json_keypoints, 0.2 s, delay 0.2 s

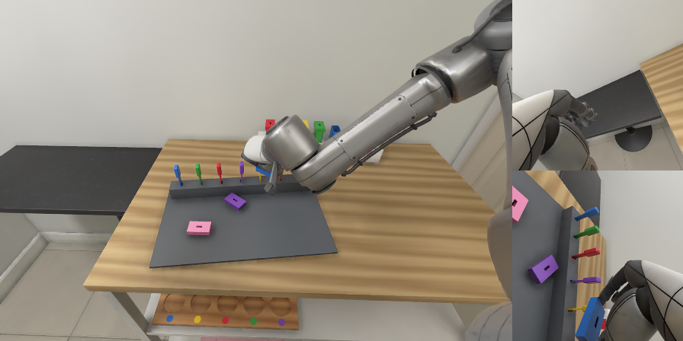R 611 -214 939, 33 -45 -83, 81 59 0, 33, tips 13 16 134, 16 83 135, 7 48 70, -11 45 62. L 561 354 1127, 0 0 -100, -100 0 0, 104, tips 9 10 133, 25 -112 135, 7 -113 135, -11 -113 131. Base. Head -18 39. Camera 136 -25 1349, 73 -24 -63, -31 -95 0
{"right": {"points": [571.1, -159.7, 1038.3, 589.5, -230.0, 939.2, 632.6, -198.6, 939.2], "thumb": [12.9, 15.9, 133.9], "index": [16.5, 83.3, 135.3], "middle": [7.0, 47.6, 69.9], "ring": [-10.6, 44.8, 61.7]}, "left": {"points": [561.1, 353.9, 1247.3, 499.0, 353.8, 1127.4, 622.7, 353.8, 1127.1], "thumb": [8.8, 9.9, 133.1], "index": [24.9, -112.5, 134.8], "middle": [6.5, -112.5, 135.3], "ring": [-11.4, -113.1, 131.3]}, "base": [0.0, 0.0, 0.000], "head": [-0.319, 0.683]}

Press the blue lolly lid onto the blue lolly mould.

{"right": {"points": [629.9, -232.8, 1061.8, 637.0, -302.5, 962.5, 672.7, -288.2, 962.5], "thumb": [15.9, 50.6, 124.9], "index": [20.5, 48.3, 125.3], "middle": [7.0, 48.1, 67.9], "ring": [-10.6, 46.2, 60.7]}, "left": {"points": [561.4, 353.1, 1247.5, 499.4, 353.2, 1127.5, 623.1, 353.2, 1127.4]}, "base": [0.0, -0.1, 0.000], "head": [-0.316, 0.684]}
